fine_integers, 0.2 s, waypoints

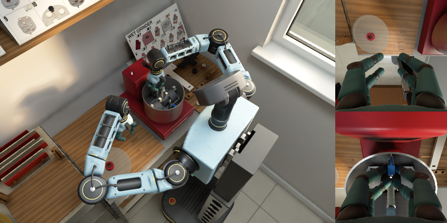R 466 -121 219, 6 -2 -100, -8 -100 1, 9, tips 19 -12 131, 19 13 131, -19 9 130, -19 -8 130. L 377 188 278, 0 0 -100, -9 -100 0, 31, tips 19 24 131, 19 -23 131, -19 -23 131, -19 23 131. Base. Camera -90 482 1311, 32 -41 -85, -78 -63 1
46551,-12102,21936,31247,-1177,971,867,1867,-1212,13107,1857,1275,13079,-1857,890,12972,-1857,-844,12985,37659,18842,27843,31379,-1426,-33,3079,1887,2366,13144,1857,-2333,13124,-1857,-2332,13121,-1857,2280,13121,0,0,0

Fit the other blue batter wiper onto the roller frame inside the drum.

46561,-12169,20071,31290,-1080,1083,0,1867,-715,12910,1857,562,12766,-1857,635,12869,-1857,-616,12857,37625,18871,27845,31387,-1428,-32,3065,1885,2362,13148,1857,-2368,13132,-1857,-2368,13129,-1857,2291,13128,-1,4,2
